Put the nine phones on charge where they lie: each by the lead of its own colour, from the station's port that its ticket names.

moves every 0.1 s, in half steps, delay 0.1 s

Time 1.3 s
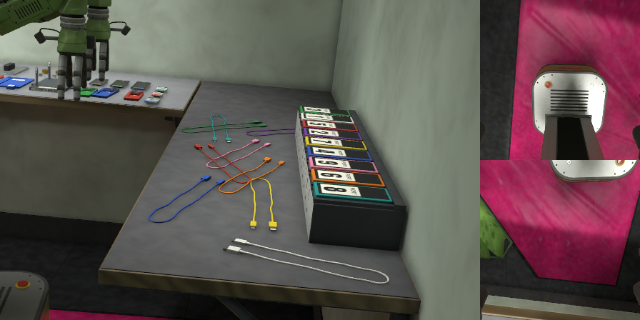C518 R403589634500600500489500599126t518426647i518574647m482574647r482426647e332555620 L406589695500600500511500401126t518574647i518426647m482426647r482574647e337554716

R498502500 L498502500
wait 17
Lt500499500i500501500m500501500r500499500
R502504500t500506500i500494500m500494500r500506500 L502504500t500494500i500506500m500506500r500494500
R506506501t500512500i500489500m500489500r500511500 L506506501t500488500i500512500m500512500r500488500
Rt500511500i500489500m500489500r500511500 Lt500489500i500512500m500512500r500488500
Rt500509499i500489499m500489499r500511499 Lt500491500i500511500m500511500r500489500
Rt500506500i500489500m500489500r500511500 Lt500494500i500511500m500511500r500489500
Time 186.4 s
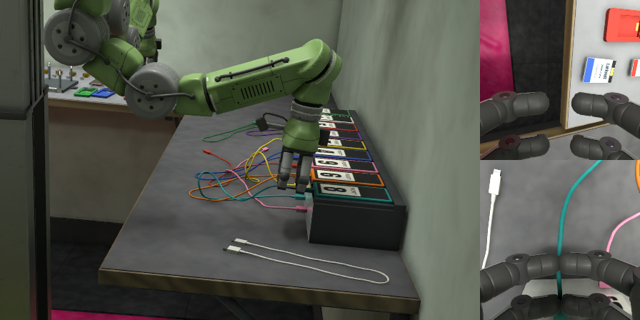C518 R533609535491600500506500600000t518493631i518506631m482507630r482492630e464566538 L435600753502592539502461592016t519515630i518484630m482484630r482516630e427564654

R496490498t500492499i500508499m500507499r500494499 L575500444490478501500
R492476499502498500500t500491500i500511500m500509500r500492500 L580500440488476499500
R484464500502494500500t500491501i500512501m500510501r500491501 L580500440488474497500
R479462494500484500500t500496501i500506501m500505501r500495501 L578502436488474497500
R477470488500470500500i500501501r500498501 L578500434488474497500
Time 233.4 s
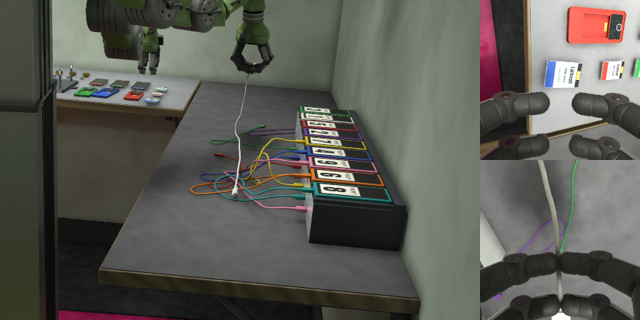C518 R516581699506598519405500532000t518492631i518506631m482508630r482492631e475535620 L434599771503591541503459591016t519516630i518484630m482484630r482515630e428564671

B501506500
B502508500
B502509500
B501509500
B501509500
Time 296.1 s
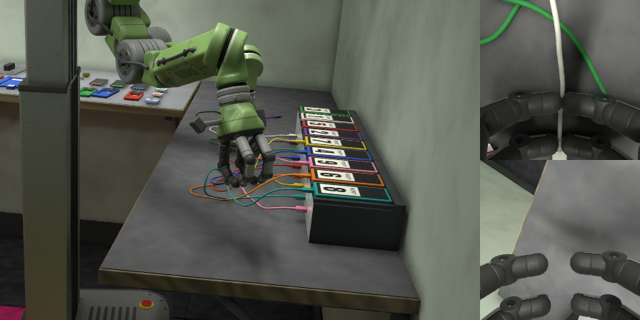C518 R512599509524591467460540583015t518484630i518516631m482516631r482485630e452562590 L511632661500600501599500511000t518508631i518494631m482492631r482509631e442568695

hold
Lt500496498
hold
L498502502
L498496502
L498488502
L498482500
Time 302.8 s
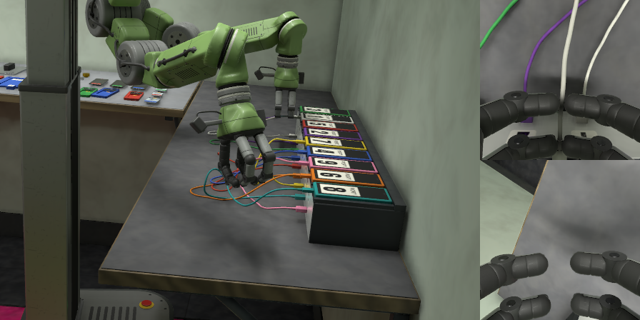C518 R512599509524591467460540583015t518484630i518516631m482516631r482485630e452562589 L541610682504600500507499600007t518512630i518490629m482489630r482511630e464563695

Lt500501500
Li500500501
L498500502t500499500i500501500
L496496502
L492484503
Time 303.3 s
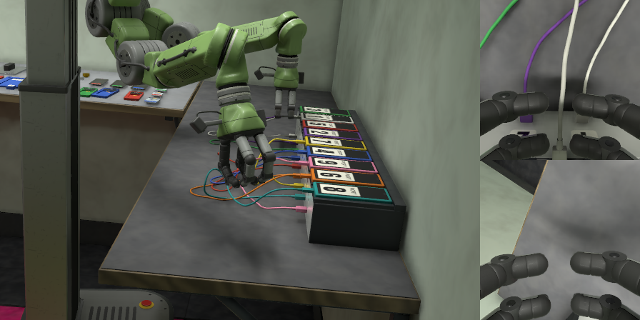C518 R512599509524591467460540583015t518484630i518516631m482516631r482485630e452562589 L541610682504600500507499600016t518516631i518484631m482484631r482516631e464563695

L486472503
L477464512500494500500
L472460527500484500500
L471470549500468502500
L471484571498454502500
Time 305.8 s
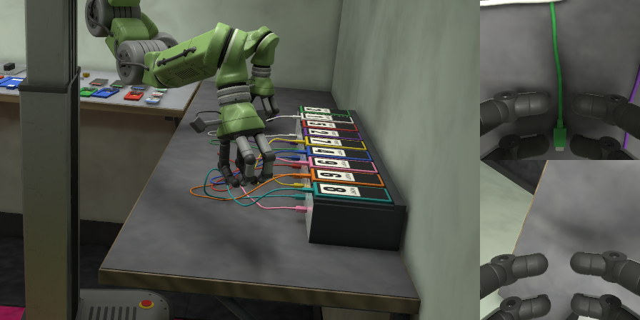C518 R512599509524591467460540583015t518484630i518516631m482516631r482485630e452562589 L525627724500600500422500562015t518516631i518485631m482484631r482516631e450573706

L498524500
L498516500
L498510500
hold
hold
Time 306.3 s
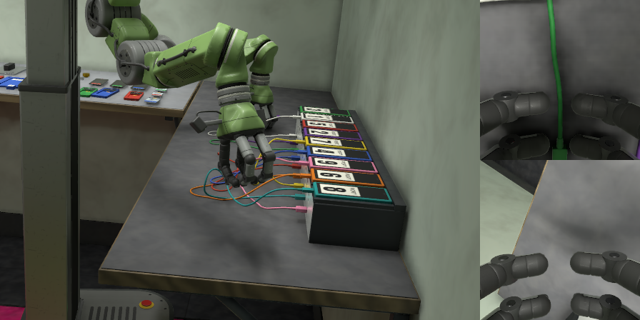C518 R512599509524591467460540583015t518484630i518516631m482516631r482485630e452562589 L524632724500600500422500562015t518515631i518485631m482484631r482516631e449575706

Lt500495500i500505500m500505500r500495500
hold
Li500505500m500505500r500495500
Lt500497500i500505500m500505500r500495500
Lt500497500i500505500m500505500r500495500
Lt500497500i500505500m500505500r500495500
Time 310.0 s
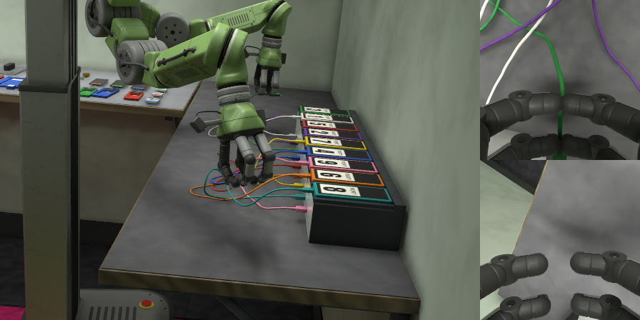C518 R512599509524591467460540583015t518484630i518516631m482516631r482485630e452562589 L529602712495600500488499599000t518507631i518494631m482493631r482508631e456558705

L530532455498528502500t500484488i500524481m500524482r500476482e525498488
L527530471500514500500i500524480m500525481r500475481
L523522488t500483487i500525479m500525480r500475480
L516512496r500474480
L508504499498500498500t500483486i500526478m500526479r500473479
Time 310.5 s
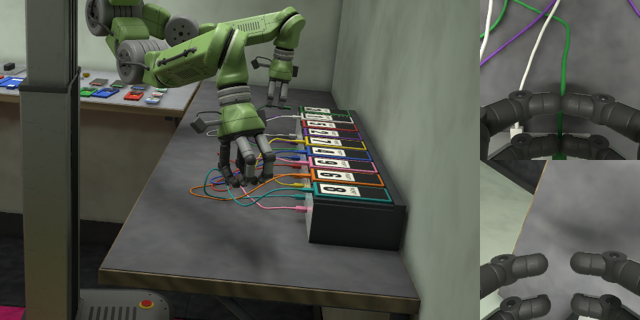C518 R512599509524591467460540583015t518484630i518516631m482516631r482485630e452562589 L536608703493600501506499600000t518507631i518494631m482493631r482508631e464558702

Lt500482486i500527477m500527478r500473478
L498502502t500482485m500528477r500472477
Li500528475m500528476
L498502502t500481484m500529475r500471476
Li500529474r500471475
Lt500480483m500530474r500470474
L498504502i500530473m500530473r500470473
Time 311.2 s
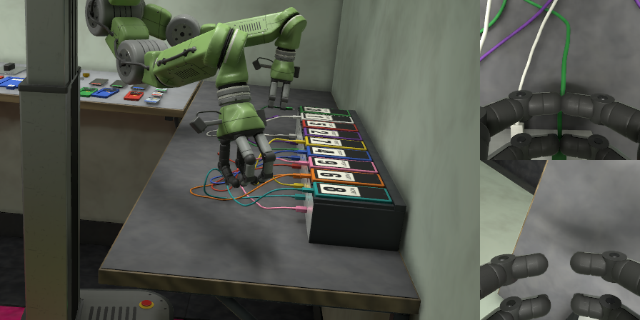C518 R512599509524591467460540583015t518484630i518516631m482516631r482485630e452562589 L537609703494600500506500600000t518507631i518494631m482493631r482508631e465558702

hold
hold
hold
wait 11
L504502502500500502500
L510502501502500504500
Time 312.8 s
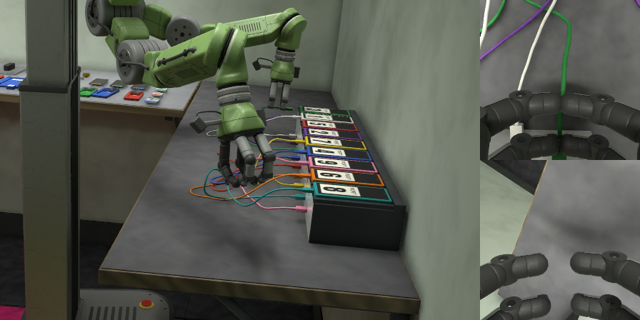C518 R512599509524591467460540583015t518484630i518516631m482516631r482485630e452562589 L537609703493600500506500600000t518507631i518494631m482493631r482508631e465559702

L514502501
L512502501500500502500
L508502501
L506502501
L506502501
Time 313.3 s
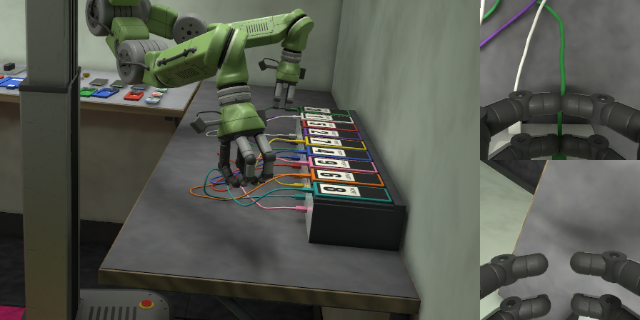C518 R512599509524591467460540583015t518484630i518516631m482516631r482485630e452562589 L541609703491600501506499600000t518507631i518494631m482493631r482508631e469557702

L510500501
L512500501
L516500500
L520500500
L520500500
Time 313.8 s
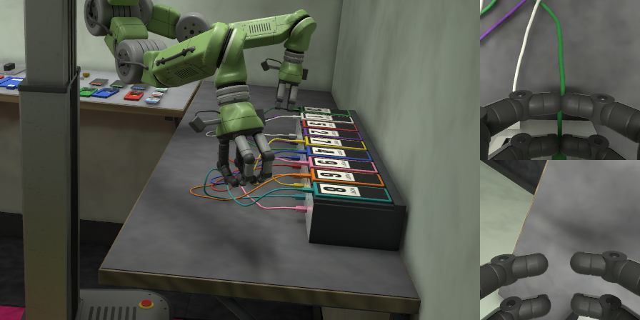C518 R512599509524591467460540583015t518484630i518516631m482516631r482485630e452562589 L543609703491600501506499600000t518507631i518494631m482493631r482508631e472556702

hold
L510500501
L502500502
L494500503
L494500501
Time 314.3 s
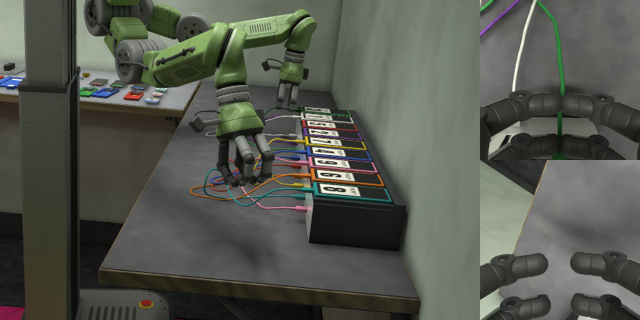C518 R512599509524591467460540583015t518484630i518516631m482516631r482485630e452562589 L543609703491600501506499600000t518507631i518494631m482493631r482508631e472556702

L494500501
hold
hold
hold
hold
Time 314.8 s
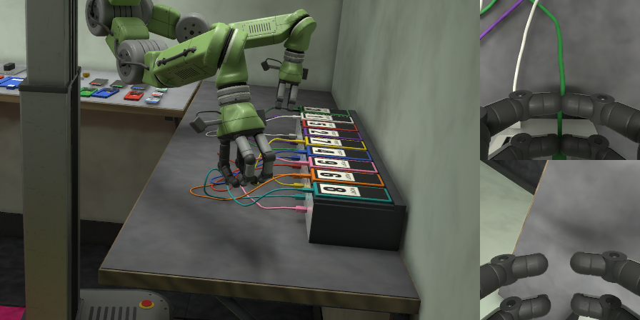C518 R512599509524591467460540583015t518484630i518516631m482516631r482485630e452562589 L543609703491600501506499600000t518507631i518494631m482493631r482508631e471557702

hold
R508502523502492502500 Lt500482485i500527476m500528477r500472477
R521502548504482504500 Lt500492492i500514488m500515488r500485488
R531502571507476505500 L496496502t500504498i500497497m500498497r500501497
R541500586507470505500 L494490503t500509500i500490500m500492500r500508500
R543502594509466507500 L490476505500498500500t500509500i500488500m500491500r500509500
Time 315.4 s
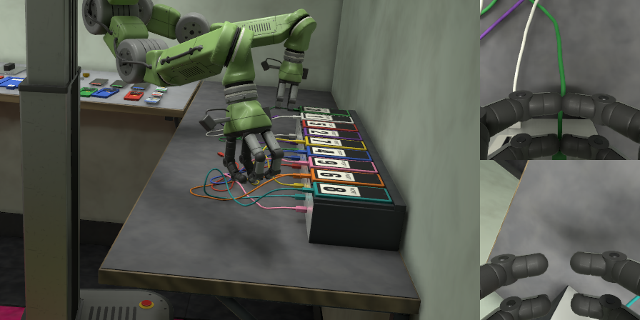C518 R517599518525593473450537579015t518484630i518516631m482516631r482485630e451561592 L542609703491600501506499600000t518508630i518494630m482492630r482508630e471556702

R542500596509466509500 L485462510500496500500t500506501i500491501m500492501
R540500597507468509500 L481462530500488498500i500497501m500497501r500503501
R538500597507468509500 L481470554500476498500
R532502601507466509500e509496509 L486484580500466498500
R528500602507466509500e509500509 L492496599500458496500e500496518
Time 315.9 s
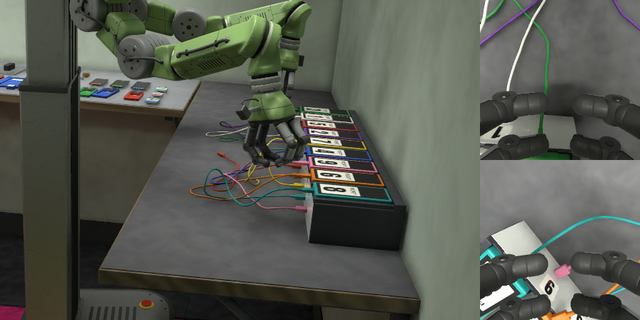C518 R528600545523596486426527561015t518484630i518516631m482516631r482485630e452560596 L539600709492600500496499600016t518516630i518484631m482484631r482516631e468553704

R522500604505466510500 L494502607500456496500e500498538
R518500605505466510500 L496500607502456496500e506502540
R510502605505468512500 L496502607504454496500
R504500604503468512500 L496502605504454496500
R498500603503468510500 L495508597504458496500
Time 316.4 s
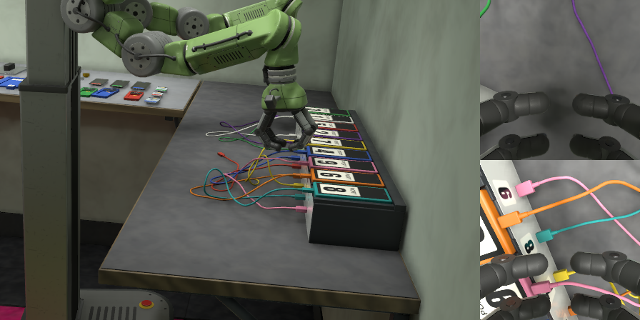C518 R534599574516599496408516535015t518484630i518516631m482516631r482485630e454559600 L538599738496600498456500590016t518516630i518484631m482484631r482516631e469554715

R492500605503466510500 L496520587504462496500
R484502604501466512500 L497544567504472496500
R480502602501468512500 L496566545504482498500
R470502599501468510500 L498570524502488498500
R459502594501468510500 L499560510502494498500
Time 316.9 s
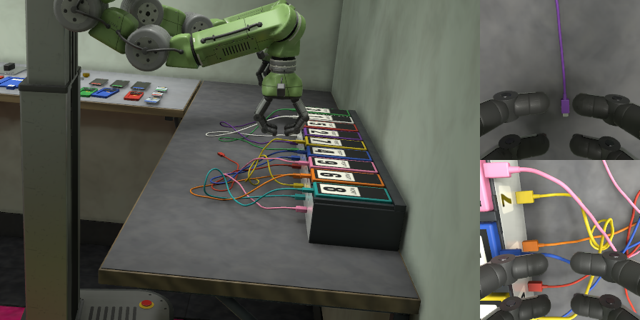C518 R532599603506600500400506505015t518484630i518516631m482516631r482485630e453556603 L538608759499600500431500572016t518516630i518484631m482484631r482516631e471559723

R446502586501468508500 L498536502
R434502581500468504500
R427502577500468502500
R427504576502468502500
R431508571502470502500
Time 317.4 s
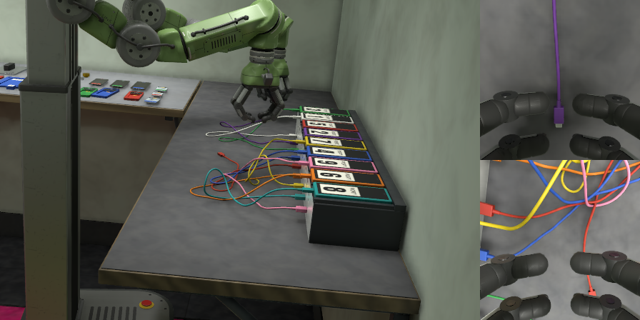C518 R517599627500600499403500475015t518484630i518516631m482516631r482485630e444555605 L538616761500600500429500570016t518516630i518484631m482484631r482516631e470563724

R436514565502472500500
R452534547502478500500
R471556529502488502500
R485574514502494502500
R494582503
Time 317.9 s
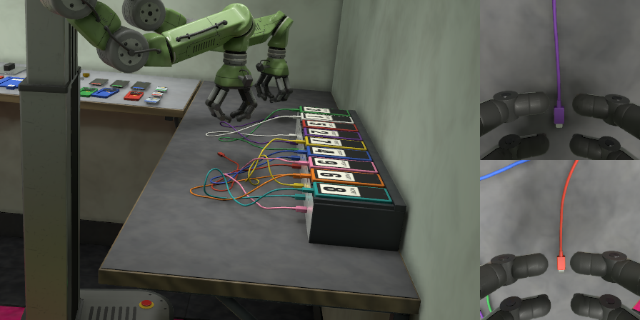C518 R502606642500600499411500454015t518484630i518516631m482516631r482485630e438559602 L538616760500600500429500570016t518516630i518484631m482484631r482516631e470563724

R498572498
R498554498
R498530498
hold
hold
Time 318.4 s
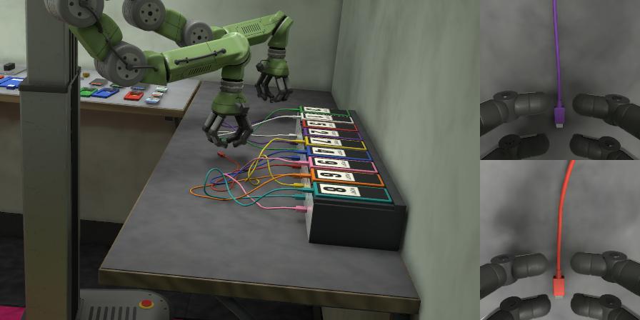C518 R502622643500600500412500453015t518484630i518516631m482516631r482485630e437566601 L538616760500600500429500570016t518516630i518484631m482484631r482516631e470563724

R498502498
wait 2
R500502498 L498500496
R500502496
L500500496
hold
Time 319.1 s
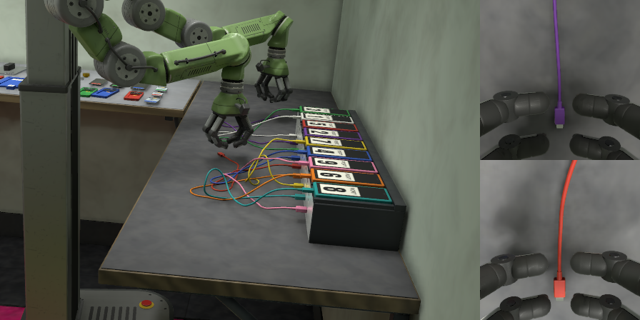C518 R502622642500600500412500453015t518484630i518516631m482516631r482485630e437566601 L538616760500600500429500570016t518516630i518484631m482484631r482516631e470563723

L498500498
hold
R498508498
R500520498498502498500
R500530498
R500534498498502498500
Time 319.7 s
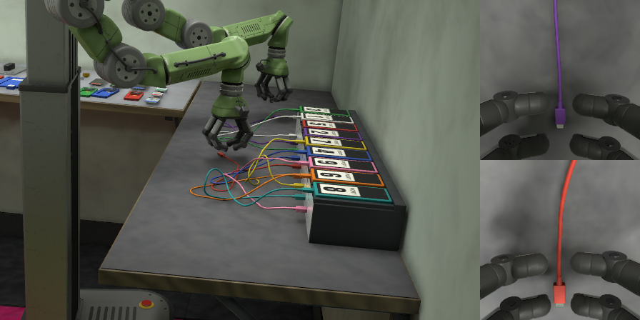C518 R502625642500600499411500454015t518484630i518516631m482516631r482485630e437567601 L538616760500600500429500570016t518516630i518484631m482484631r482516631e470563723

R500534498
R500528498
R500518498
R498512498
R498508498
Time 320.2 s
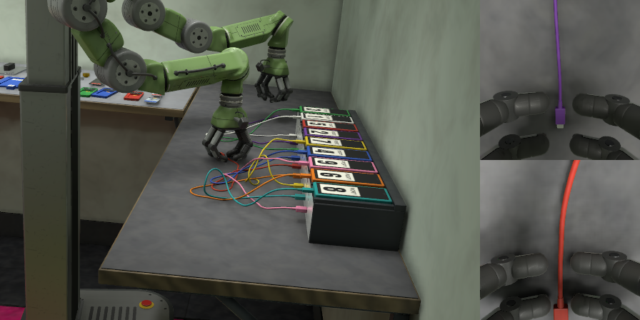C518 R503632642501600498411500454015t518484630i518516631m482516631r482485630e437569601 L538616760500600500429500570016t518516630i518484631m482484631r482516631e470563723

hold
hold
Rt500505500i500495500m500495500r500505500
hold
Rt500505500i500495500
Rt500504500i500495500m500495500r500505500
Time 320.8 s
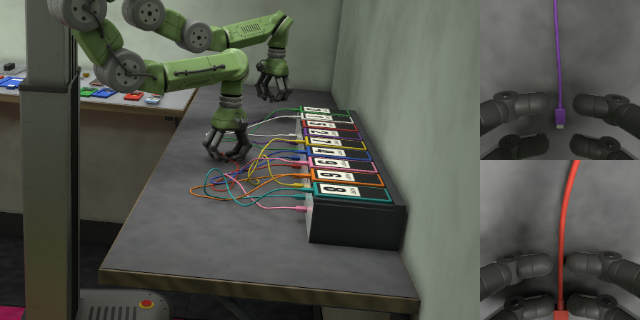C518 R503632642501600499411500454008t518488630i518512631m482512630r482488630e437569601 L538616760500600500429500570016t518516630i518484631m482484631r482516631e470563723

Ri500495500
Rt500503500i500495500m500496500r500504500
Rt500504500i500495500m500495500r500505500
Rt500504500i500494500m500500501r500499500
Rt500505500m500501500r500499500
Rt500501499i500497498m500498499r500502499
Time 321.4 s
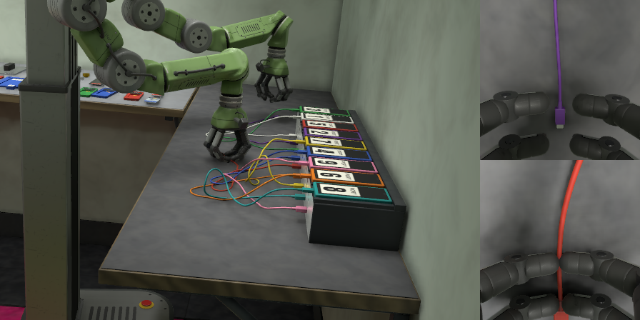C518 R503632642501600499411500454000t518492632i518507632m482509631r482491631e437569601 L538616760500600500429500570016t518516630i518484631m482484631r482516631e470563723

Rt500504496i500493495m500493496r500508496
Rt500505496i500491494m500492496r500509496
Rt500504497i500493496m500494497r500507497
hold
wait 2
R498500498
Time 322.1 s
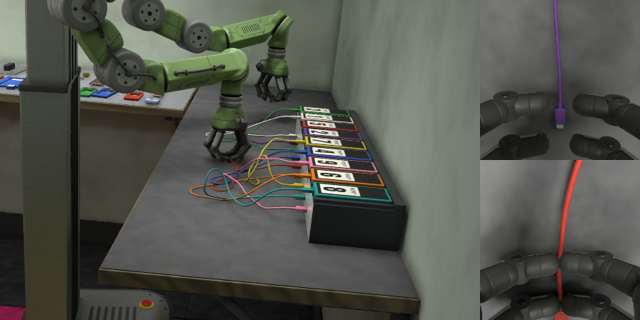C518 R503632642501600498411500454000t518493631i518507631m482508630r482492630e437569601 L538616760500600500429500570016t518516630i518484631m482484631r482516631e470563723

R498492498
R498486498
R498480500
R498478500
R498478498
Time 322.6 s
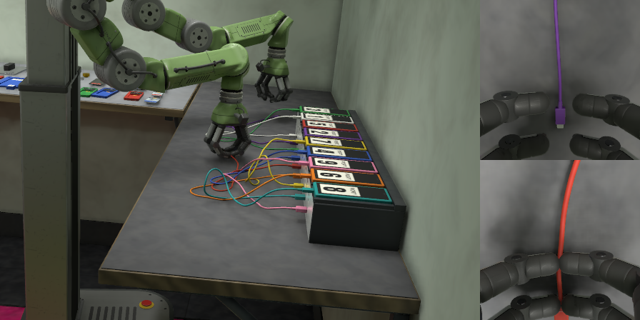C518 R502628642501600499411500454000t518493631i518507631m482508631r482492631e437568601 L538616760500600500429500570016t518516630i518484631m482484631r482516631e470563723

R498484498
hold
hold
hold
R502490500500514500500
R502476502500530500500
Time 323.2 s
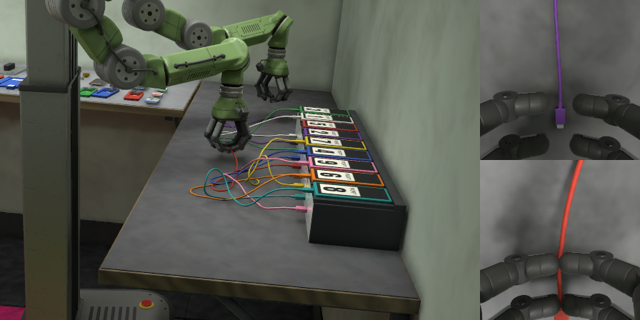C518 R502625642501600498411500454000t518493631i518507631m482508631r482492631e437567601 L538616760500600500429500570016t518516630i518484631m482484631r482516631e470563723

R504462504502544500500
R506456503502552500500
R506452503502558500500
R506452503502560500500
R507452505504560500500
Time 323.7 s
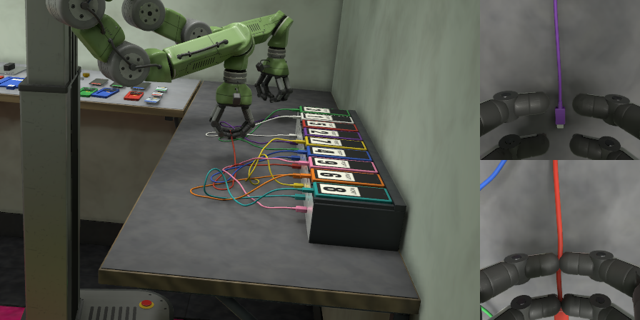C518 R504615643501600500400501495000t518493631i518507631m482508631r482492631e439566602 L538616760500600500429500570016t518516630i518484631m482484631r482516631e470563723

R507452505504560500500
R509454507502558500500
R513460509502558500500
R522472516502560500500
R530486521502560498500e534492521
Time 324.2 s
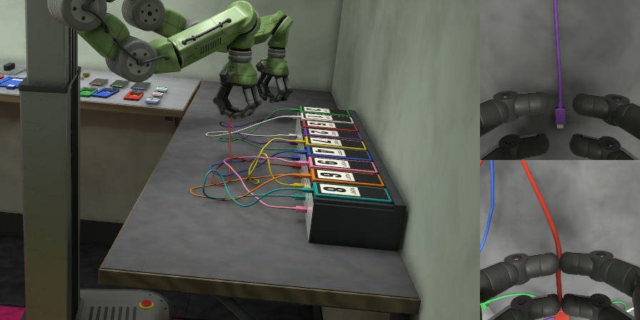C518 R507602645502600502413501549000t518493631i518507631m482508631r482492631e443563605 L538616760500600500429500570016t518516630i518484631m482484631r482516631e470563723

R537496525502558498500e536492523
R541502526502560498500e541498526
R541506528502560498500
R539508528502558496500
R539512528502558496500
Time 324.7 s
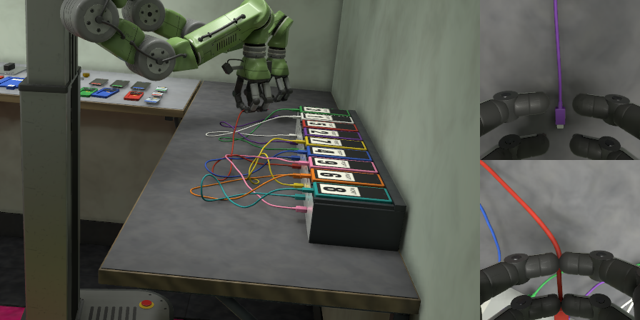C518 R518600652504600501454501589000t518493631i518507631m482508631r482492631e454563612 L538616760500600500429500570016t518516630i518484631m482484631r482516631e470563723

R539516526502558496500
R539522524500552496500
R536528523500540498500
R534532519502526498500
R531532511502512498500
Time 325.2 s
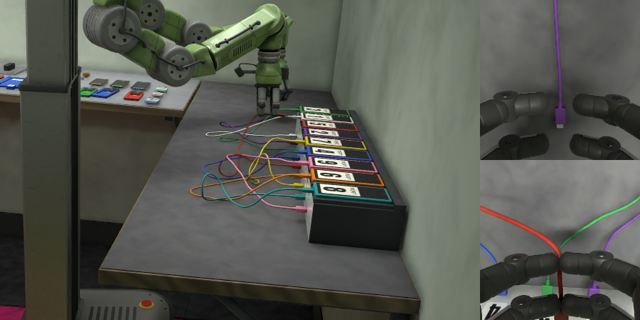C518 R529605660506600498501502600000t518493631i518507631m482508631r482492631e464567619 L538616760500600500429500570016t518516630i518484631m482484631r482516631e470563723

R527524505
R518514500
R508506497
hold
hold
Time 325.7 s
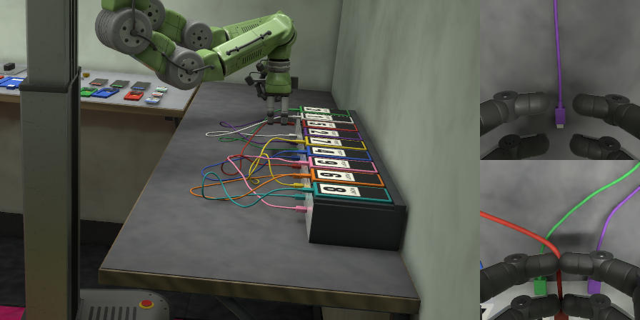C518 R535610661507600498507502600000t518493631i518507631m482508631r482492631e469569622 L538616760500600500429500570016t518516630i518484631m482484631r482516631e470563723

hold
R506498497500500504500
R512496497501500508500
R514496499501502506500
R510500497500502504500
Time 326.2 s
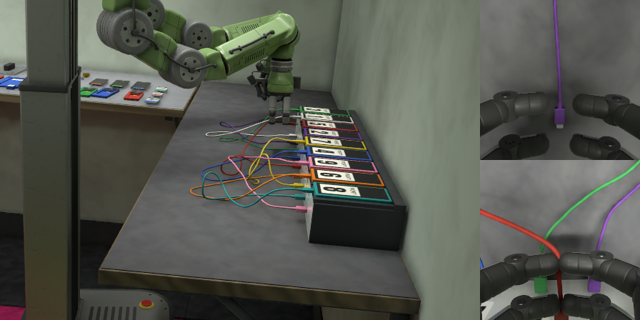C518 R537610661504600498506501600000t518493631i518507631m482508631r482492631e471568622 L538616760500600500429500570016t518516630i518484631m482484631r482516631e470563723

R508500497500500502500
R506500497
R508500497
R510502497m500494497
R512502499i500492495m500493496r500507496
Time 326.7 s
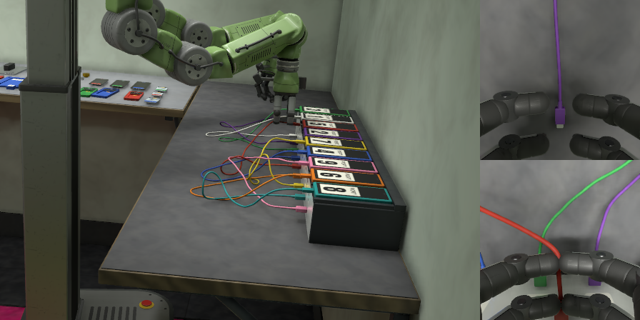C518 R539609661502600498507502600000t518493631i518507631m482508631r482492631e474567623 L538616760500600500429500570016t518516630i518484631m482484631r482516631e470563723

R516500498t500505497i500491495m500492496
R520500496m500491495r500508495
R520500494t500506496i500490494r500509495
Rt500507496i500489493m500490494r500510494
R508500497i500488493m500489494r500511494
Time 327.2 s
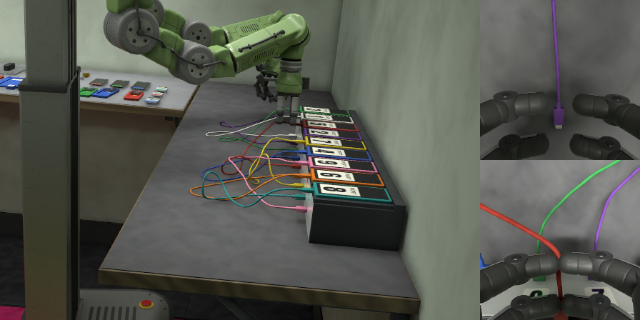C518 R541610661501600498507502600000t518493631i518507631m482508630r482492631e476566624 L537616760500600500429500570016t518516630i518484631m482484631r482516631e470563723

R500500498t500508495m500488493r500512492
R494500499i500487492
R492500499m500487492r500513492
Rt500509494i500486491m500486491r500514491
Ri500485491
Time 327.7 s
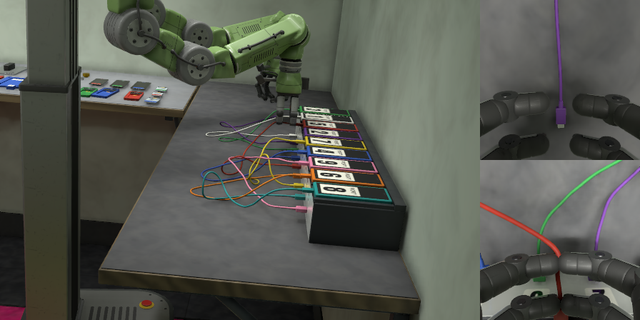C518 R541610661502600498507502600000t518493630i518506631m482508631r482492631e475567624 L538616760500600500429500570016t518516630i518484631m482484631r482516631e470563723

Rt500510493i500485490m500485490r500516490
R498500498i500484489m500484489r500516489
Rt500511493i500484489m500483489r500517489
Rt501511493i500484489m500482488r500518488
Rt501511492i500483488r500518487
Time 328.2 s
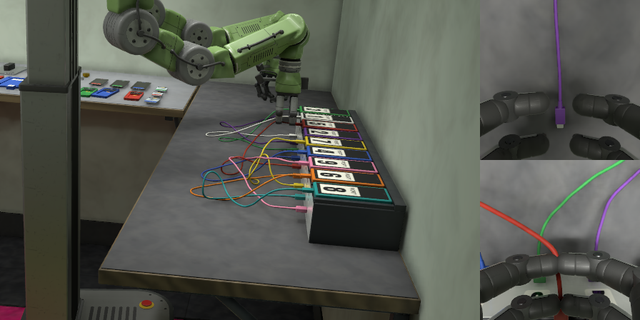C518 R540610661502600498507502600000t518494630i518505630m482508631r482492631e475567624 L538616760500600500429500570016t518516630i518484631m482484631r482516631e470563723

Rt500512492m500481487r500519487
Rt500511492m500482487r500518487 L498504498
Rt500504496i500492494m500490493r500510493 L498516498
R496498498t500495499i500504499m500502498r500498498 L498526498
R496494498t500491501i500511501m500508500r500492500 L498528498
R492486499t500491501i500512501m500509500r500491500 L498524498
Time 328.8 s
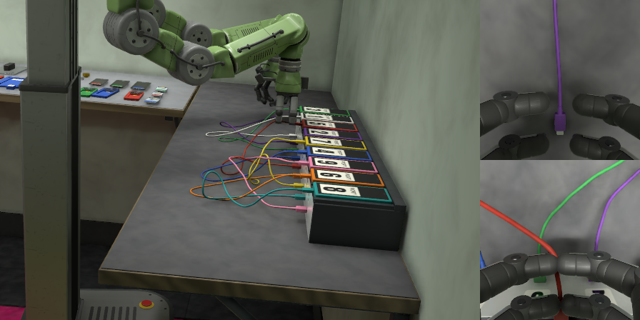C518 R540609661502600498507502600000t518491629i518506629m482508630r482492630e475566624 L538620760500600500429500570016t518516630i518484631m482484631r482516631e470564723

R485472495t500492501
R477462486i500504500m500503500r500497500
R472460463498500500500t500498500i500501500e480472482 Le502500502
R478470436496500498500t500501500i500499500m500499500
R485488411494500499500t500502500
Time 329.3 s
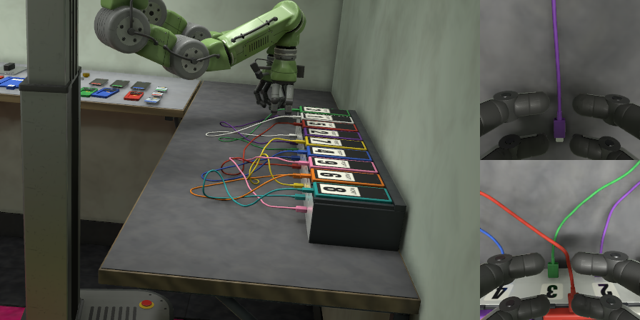C518 R536600656502600498507502600018t518482631i518516630m482516630r482484630e471563621 L538622760500600500429500570016t518516630i518484631m482484631r482516631e470566723

R492500394494500501500t500502500
R495502390494500501500
R495502390492500499500t500501500
R493502390492500499500
R495502390492500499500
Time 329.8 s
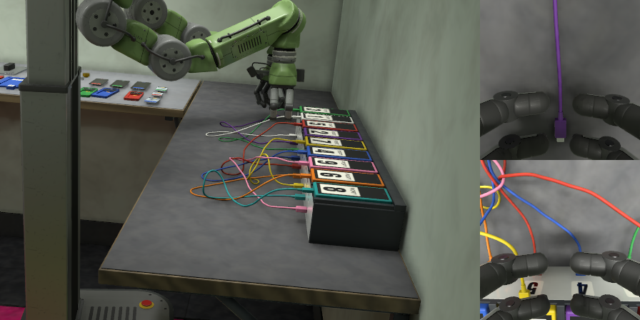C518 R534599628504600493507507600015t518484631i518515630m482515630r482484630e462562611 L538622760500600500429500570016t518516630i518484631m482484631r482516631e470566723

R497502390492500499500
R499504390492500499500
R499502388492500497500
R499502390492500497500
R497504390492500499500
